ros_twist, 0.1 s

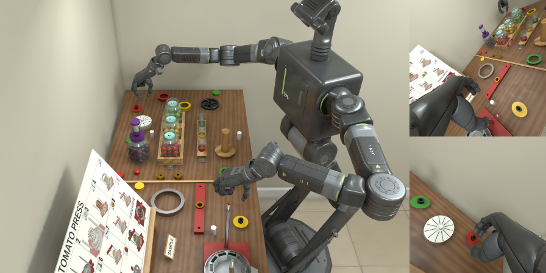R 491 -578 109, 0 1 -100, 96 -29 0, 25, tips 15 27 124, 24 67 125, 6 68 125, -10 40 66, -21 39 59. L 397 229 207, 0 0 -100, -70 72 0, 60, tips 15 -9 124, 24 -85 125, 6 -85 125, -10 -40 66, -21 -39 59. Base. Camera 811 1061 1191, -28 -73 -63, -94 35 0

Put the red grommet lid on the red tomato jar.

right_twist: {linear: {x: 0.085, y: -0.102, z: -0.133}, angular: {x: -0.01, y: 0.00, z: -0.55}}
right_gripper: {position: 0.029}
right_thumb: {thumb_x: 0.000, thumb_y: 0.000, thumb_z: 0.000}
right_index: {index_x: 0.000, index_y: 0.000, index_z: 0.000}
right_middle: {middle_x: 0.000, middle_y: 0.000, middle_z: 0.000}
right_ring: {ring_x: 0.000, ring_y: 0.000, ring_z: 0.000}
right_little: {little_x: 0.000, little_y: 0.000, little_z: 0.000}
left_twist: {linear: {x: 0.004, y: -0.001, z: -0.001}, angular: {x: 0.00, y: 0.00, z: 0.00}}
left_gripper: {position: 0.060}
left_thumb: {thumb_x: 0.000, thumb_y: 0.000, thumb_z: 0.000}
left_index: {index_x: 0.000, index_y: 0.000, index_z: 0.000}
left_middle: {middle_x: 0.000, middle_y: 0.000, middle_z: 0.000}
left_ring: {ring_x: 0.000, ring_y: 0.000, ring_z: 0.000}
left_little: {little_x: 0.000, little_y: 0.000, little_z: 0.000}
cmd_vel: {linear: {x: 0.000, y: 0.000}, angular: {z: 0.00}}
